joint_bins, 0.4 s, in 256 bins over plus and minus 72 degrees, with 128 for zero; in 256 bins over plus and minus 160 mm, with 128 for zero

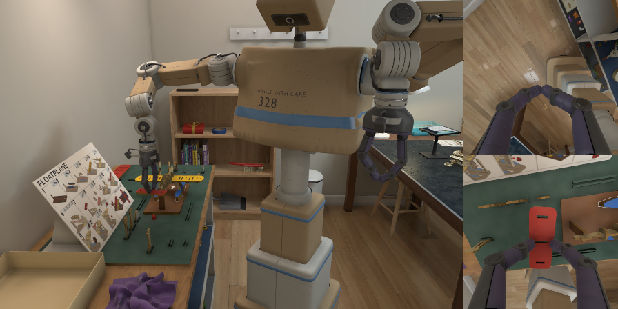R joints 67 81 -92 116 -68 -14 -77, 245 -458 153, 1 0 -100, -94 -33 -1, 21, tips 0 -17 146, 0 21 147. L joints 131 45 -115 115 -83 27 -115, 347 320 393, 0 0 -100, 0 -100 0, 0, tips 0 9 145, 0 -5 146. Torso joints 610. Base. Camera 1092 416 667, -81 -50 -31, -52 85 -1

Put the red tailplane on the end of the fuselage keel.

118 154 122 141 145 125 96 14 128 128 128 128 128 128 128 128 128 127 128 128 128 0 128 128 128 128 128 128 128 128 128 128
